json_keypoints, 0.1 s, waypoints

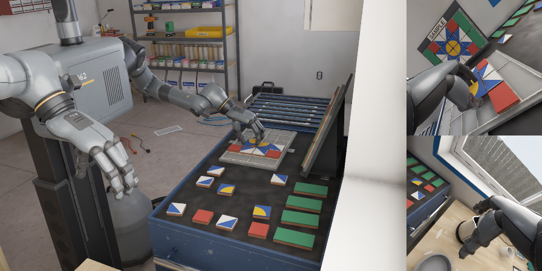R 418 -332 272, 0 0 -100, 100 0 0, 96, tips 17 -13 122, 29 106 123, 6 107 125, -18 107 121. L 450 354 34, 25 7 -97, -97 2 -25, 40, tips 17 -18 123, 26 -75 125, 6 -74 125, -13 -42 57. Base. Camera 844 -728 597, -43 80 -42, 89 45 -7
{"right": {"points": [418.7, -331.9, 391.7, 360.1, -332.2, 272.0, 476.1, -331.9, 271.4], "thumb": [16.9, -12.7, 121.9], "index": [29.1, 106.0, 123.5], "middle": [5.6, 107.0, 124.6], "ring": [-18.0, 106.8, 121.1]}, "left": {"points": [420.2, 346.0, 149.9, 421.4, 354.8, 26.6, 479.4, 353.4, 41.6], "thumb": [16.6, -18.2, 123.3], "index": [26.1, -74.9, 124.8], "middle": [5.6, -74.3, 124.6], "ring": [-13.5, -42.2, 57.2]}, "base": [0.0, 0.0, 0.000]}

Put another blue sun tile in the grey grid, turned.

{"right": {"points": [419.0, -331.3, 390.9, 360.9, -331.3, 270.9, 476.9, -331.3, 270.8], "thumb": [16.8, -12.7, 121.9]}, "left": {"points": [420.7, 346.3, 149.8, 429.1, 354.7, 28.3, 472.6, 353.7, 39.5], "thumb": [16.7, -22.1, 123.3], "index": [26.1, -72.8, 124.8], "middle": [5.6, -72.3, 124.6], "ring": [-13.3, -41.9, 57.4]}}
